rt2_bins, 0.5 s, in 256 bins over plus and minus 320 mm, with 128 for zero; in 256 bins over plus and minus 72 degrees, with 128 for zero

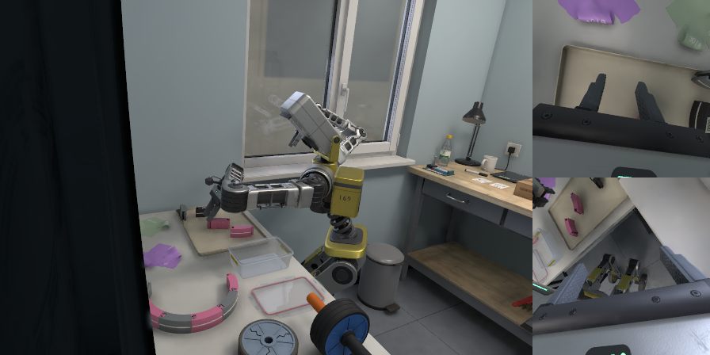R 240 -267 329, 38 40 -83, 37 -89 -26, 110. L 453 239 106, 39 35 -85, 66 -75 0, 46. Base. Camera -124 1368 705, 27 -91 -32, -95 -31 6

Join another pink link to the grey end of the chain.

0 128 128 128 128 128 128 0 127 91 123 127 128 102 149 128 128 128
